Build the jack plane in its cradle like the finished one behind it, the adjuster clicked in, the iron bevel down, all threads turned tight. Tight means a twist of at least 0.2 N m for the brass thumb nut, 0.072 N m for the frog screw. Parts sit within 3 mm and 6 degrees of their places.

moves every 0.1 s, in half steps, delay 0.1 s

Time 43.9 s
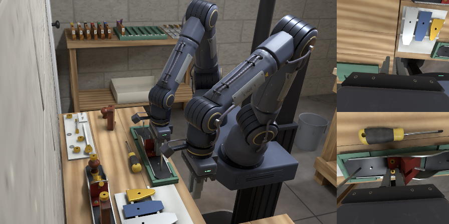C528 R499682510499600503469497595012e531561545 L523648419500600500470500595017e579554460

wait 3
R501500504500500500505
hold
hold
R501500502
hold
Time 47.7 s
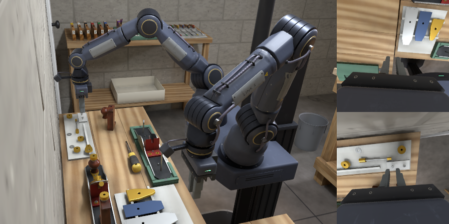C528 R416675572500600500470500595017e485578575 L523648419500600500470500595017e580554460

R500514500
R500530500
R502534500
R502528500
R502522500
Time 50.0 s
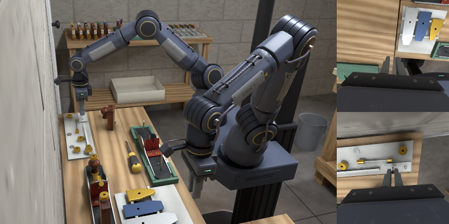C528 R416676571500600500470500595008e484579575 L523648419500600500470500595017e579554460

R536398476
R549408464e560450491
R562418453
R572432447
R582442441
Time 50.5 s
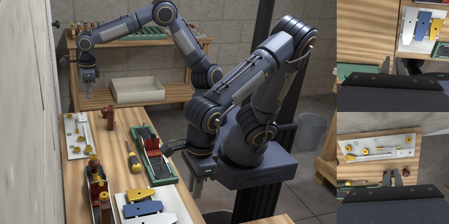C528 R428652563500600500470500595008e498566574 L523648419500600500470500595017e579554460

R584454439
R587466436502500500500
R590474433
R592484433
R594490432
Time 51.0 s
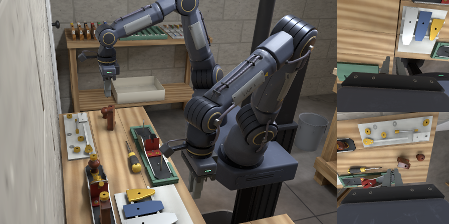C528 R450643546499600501470499595008e516556575 L523648419500600500470500595017e579554460

R594498432
R592506433
R592516433e536492480
R592524433e533496471
R589534435
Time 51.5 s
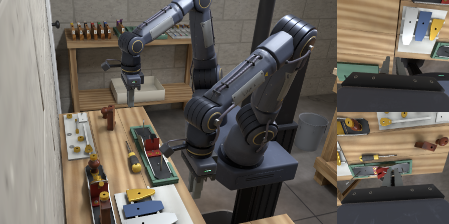C528 R474644528499600501470499595008e527552574 L523648419500600500470500595017e579554460

R582544439
R577558444500500500500
R571570451
R559584460
R542588471
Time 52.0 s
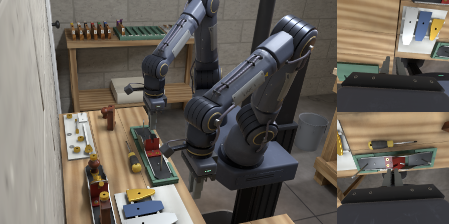C528 R494659513499600502470498595008e533553563 L523648419500600500470500595017e579554460

R524580483
R512562494
R504536501
R501510502500500500500
R501500502
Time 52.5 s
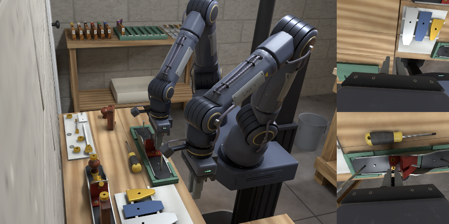C528 R498675510499600502470498595008e531558551 L523648419500600500470500595017e579554460

R501498502
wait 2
R501510504
R501520506
R501522504
R501514502
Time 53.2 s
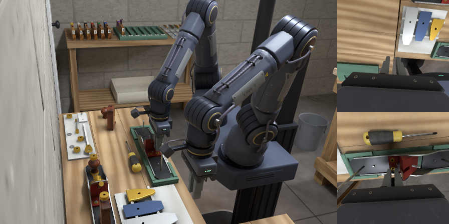C528 R498677510499600502470498595008e530559549 L523648419500600500470500595017e579554460

hold
hold
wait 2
R500500502
R500504502
R501508502
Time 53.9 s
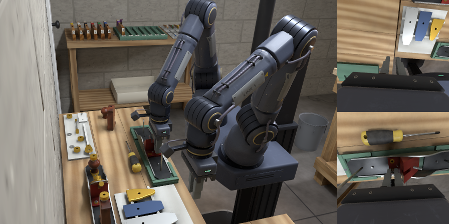C528 R498679510499600502470498595008e530560548 L523648419500600500470500595017e579554460

R501508502
R501506504
hold
hold
R500500502500500500506
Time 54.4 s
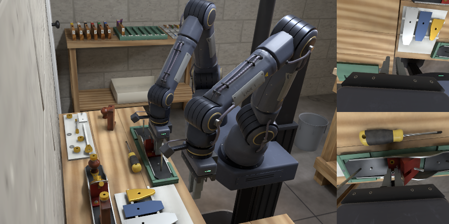C528 R498681510499600502470498595008e529561547 L523648419500600500470500595017e579554460

hold
hold
hold
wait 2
R503494503
R503474503
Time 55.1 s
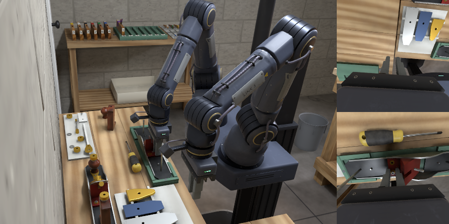C528 R498681510499600502470498595014e529561547 L523649419500600500470500595017e579554460

R501450502
R500434502
R497430505
R476434523
R451440542
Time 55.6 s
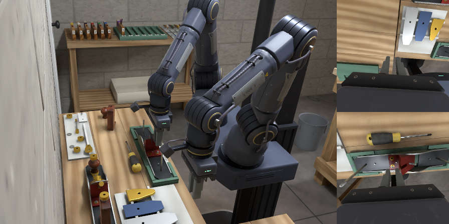C528 R498669510499600502470498595014e532556555 L523648419500600500470500595017e579554460

R433452560
R425462567e479492544
R422472570498500500500e477496538
R420478572
R417484573
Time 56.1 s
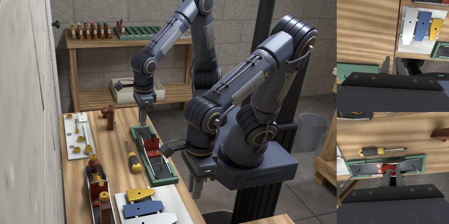C528 R481657524500600501470499595014e528553567 L523648419500600500470500595017e579554460

R420488572
R420494572
R420496572500500500503
R420502572
R415504573
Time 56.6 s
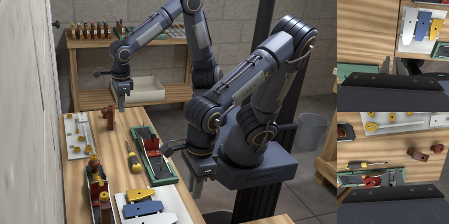C528 R460655542500600501470499595014e518555574 L523648419500600500470500595017e579554460

R420508572
R420512570
R420518572
R420522570
R420528570
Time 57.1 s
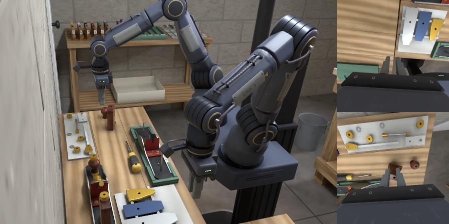C528 R438658561501600501470500595017e505561576 L523648419500600500470500595017e579554460

R423536568
R427546565
R435552557498500501500
R451552544
R468544530e463540502
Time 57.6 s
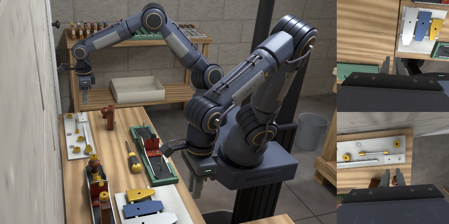C528 R418668577501600500470500595017e488574579 L523648419500600500470500595017e579554460

R484526515
hold
hold
hold
hold
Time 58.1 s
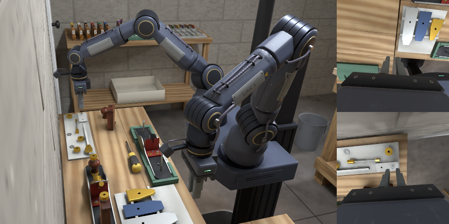C528 R413675581500600500470500595017e483580580 L523648419500600500470500595017e580554460

R502514500
R502530500
R502534500
R502526500
R502520500
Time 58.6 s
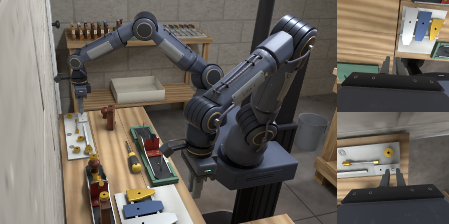C528 R413680581500600500470500595017e481582579 L523648419500600500470500595017e579554460

R502518500
hold
R502502500
hold
R502498500500500500494
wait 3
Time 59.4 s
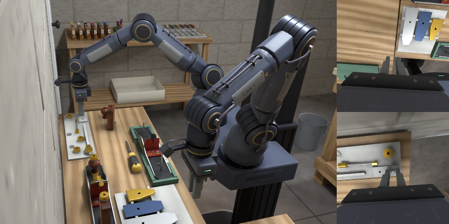C528 R413683581500600500470500595017e480583579 L523648419500600500470500595017e579554460

hold
R500498502500500500497
hold
R502500500500500500497
hold
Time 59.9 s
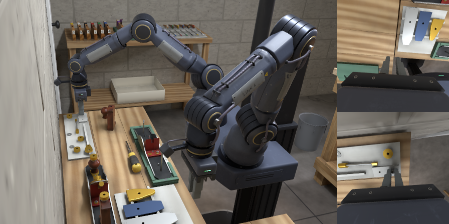C528 R413683581500600500470500595008e480584579 L523648419500600500470500595017e579554460

hold
hold
hold
R502474500
R502446500
R507418496
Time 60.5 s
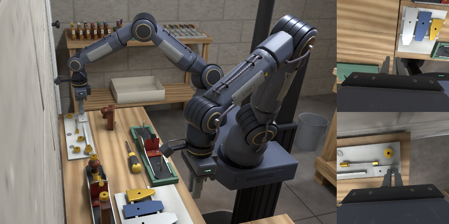C528 R413680581500600500470500595008e480583579 L523648419500600500470500595017e579554460

R517406488
R531404474
R542408462
R555420451
R562432445502500500500
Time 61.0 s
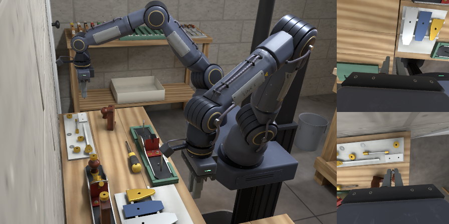C528 R420657575500600500470500595008e491571579 L523648419500600500470500595017e579554460

R570442438
R573452433e563462486
R576462431e558468487
R578470428
R578478428
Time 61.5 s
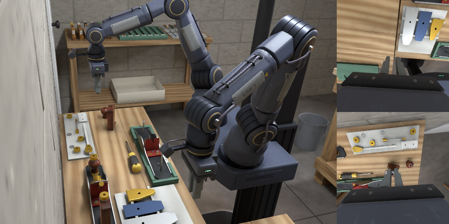C528 R438644558499600501470499595008e508560577 L523648419500600500470500595017e579554460

R581486426
R581492426
R581498426
R578504428
R581512426500500500500
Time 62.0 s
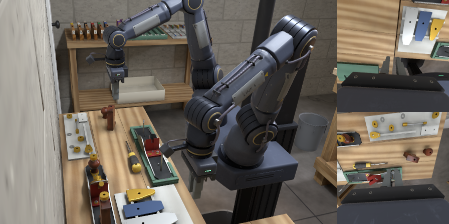C528 R458642539500600501470499595008e520554576 L523648419500600500470500595017e579554460

R578520428
R578526428
R575536433e522502458
R573546435
R567558440500500500500
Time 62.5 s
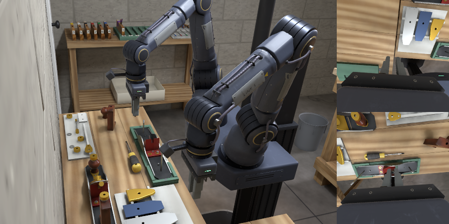C528 R478649520499600501470498595008e527553569 L523648419500600500470500595017e579554460

R560566446
R549580458
R536586469
R520578484
R510558494
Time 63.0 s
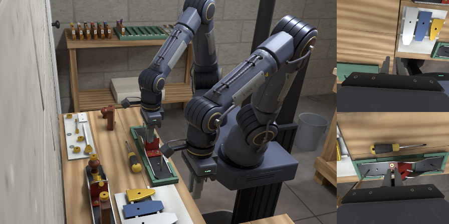C528 R491669508499600502470498595008e529558554 L523649419500600500470500595017e579554460

R504530501
R501510502
hold
hold
R501508504
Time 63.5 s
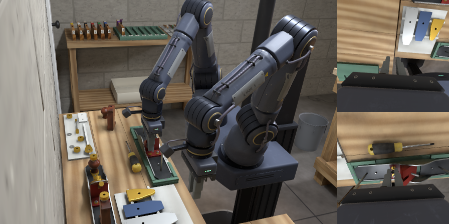C528 R492675507500600501470498595008e527560549 L523648419500600500470500595017e579554460

R501520506
R501522506
R501514502
hold
hold
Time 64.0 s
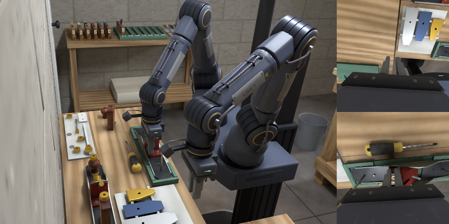C528 R492679508500600502470498595008e525562547 L523648419500600500470500595017e579554460

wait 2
R501500502
R501504502
R503508503
R501508502
R501506502
hold
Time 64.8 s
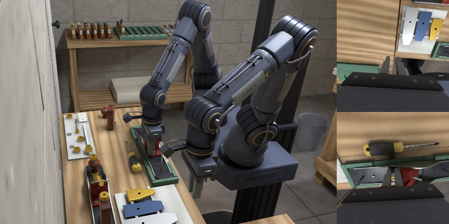C528 R492681508500600502470498595008e525562546 L523648419500600500470500595017e579554460

hold
R501500502500500500506
hold
hold
hold
hold
